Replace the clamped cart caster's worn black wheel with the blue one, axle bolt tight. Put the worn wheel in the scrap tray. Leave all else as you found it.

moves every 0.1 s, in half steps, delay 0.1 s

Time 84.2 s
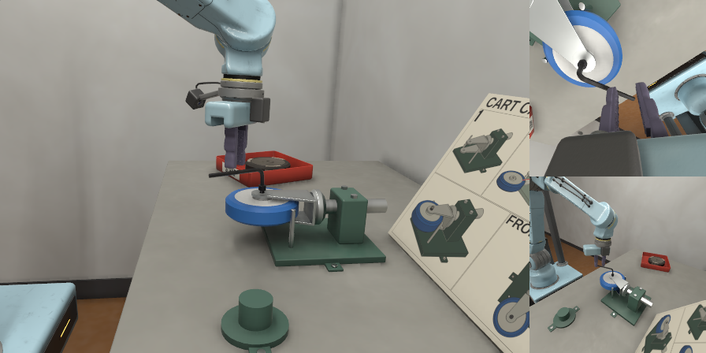C516 R494541406499600496464496407022e428460373

R505502496506502499500
hold
hold
hold
R500510500500500500478
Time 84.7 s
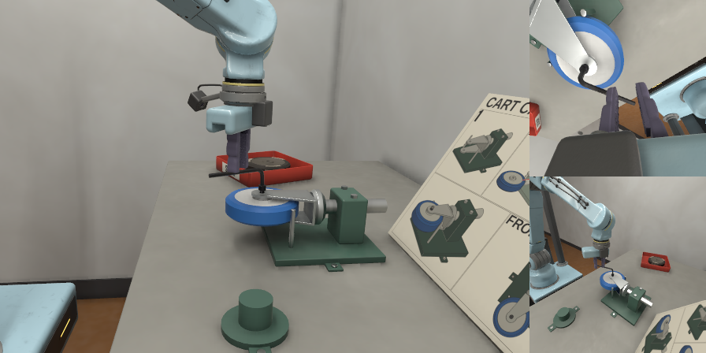C516 R495541405500600500463500407022e428459372

R501520498
R501526498
R498524499
R493514507
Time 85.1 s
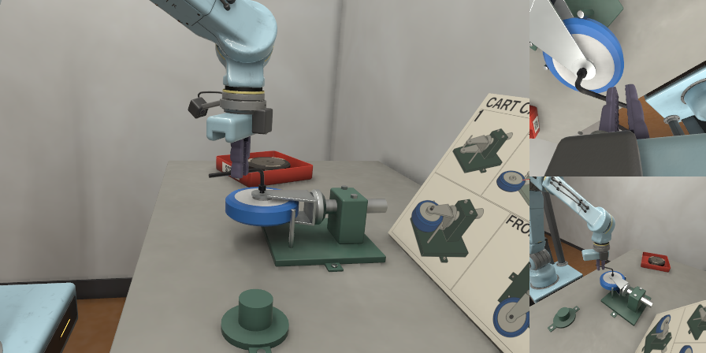C516 R495545405500600500463500407004e429460372

R486504517
R481500536
R483500551
R497500570
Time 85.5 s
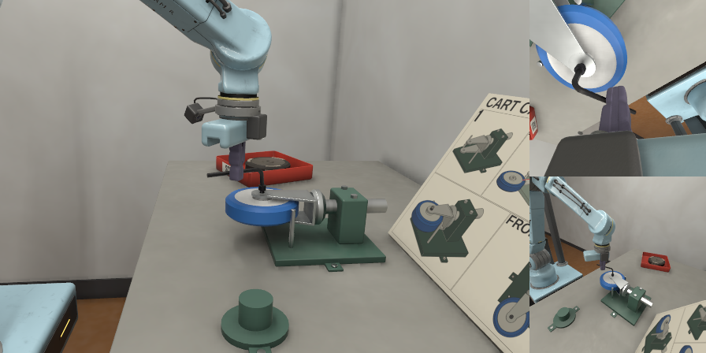C516 R493547409500600500463500407000e429460374

R519502580
R559502570
R590502548
R597502507
